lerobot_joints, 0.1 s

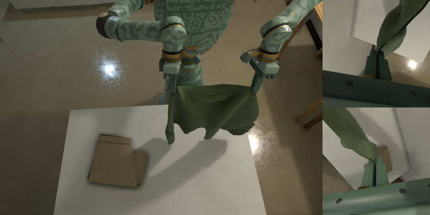R joints 103 27 -77 89 118 -119 21, 546 -124 563, 41 -1 -91, 90 -18 40, 3. L joints 134 33 -126 95 127 -70 -15, 545 179 542, 40 -9 -91, -91 -6 -40, 3. Torso joints 478. Base. Camera 965 -146 1246, -45 -3 -89, 2 100 -4
{"right_j1.pos": 103.2, "right_j2.pos": 26.8, "right_j3.pos": -77.4, "right_j4.pos": 88.9, "right_j5.pos": 118.4, "right_j6.pos": -119.2, "right_j7.pos": 21.0, "right_grip.pos": 3, "left_j1.pos": 134.2, "left_j2.pos": 33.0, "left_j3.pos": -125.9, "left_j4.pos": 95.0, "left_j5.pos": 127.2, "left_j6.pos": -70.2, "left_j7.pos": -15.0, "left_grip.pos": 3, "t1.pos": 478.1, "forward.pos": 0.0, "left.pos": 0.0, "turn_left.pos": 0.0}

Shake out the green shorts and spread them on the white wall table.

{"right_j1.pos": 101.5, "right_j2.pos": 27.1, "right_j3.pos": -76.0, "right_j4.pos": 90.1, "right_j5.pos": 116.6, "right_j6.pos": -119.3, "right_j7.pos": 14.4, "right_grip.pos": 0, "left_j1.pos": 133.8, "left_j2.pos": 32.3, "left_j3.pos": -124.0, "left_j4.pos": 94.3, "left_j5.pos": 125.6, "left_j6.pos": -75.1, "left_j7.pos": -13.3, "left_grip.pos": 0, "t1.pos": 478.9, "forward.pos": 0.0, "left.pos": 0.2, "turn_left.pos": 0.0}
